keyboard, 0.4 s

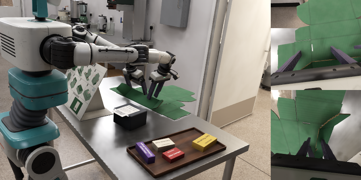R 135 526 1355, -22 94 26, -74 2 -67, 46. L 54 554 1486, 28 92 28, 69 0 -72, 127. Base. Camera 573, 2 34 94, 100 -7 0

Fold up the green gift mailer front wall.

R> d16 r52 s7 q5 l3 x1 L> d5 r12 w4 k2 e1 l2
